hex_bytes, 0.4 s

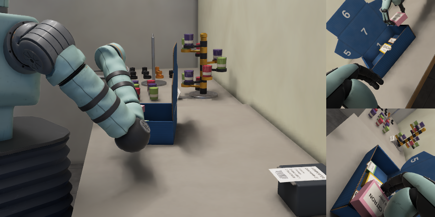R -115 339 1353, 13 99 -6, 35 1 94, 45, tips 13 10 104, 18 68 105, 4 68 105. L -317 313 1590, 0 100 0, -99 0 17, 55, tips 12 -5 105, 17 -73 105, 4 -73 105. Base. Camera 464, 0 25 97, 100 2 0

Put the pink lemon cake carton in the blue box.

9C3A8A7428087FC88D9EF8008008008008008008008008007FB8048028008008004F1800800800800800800800800800800800800
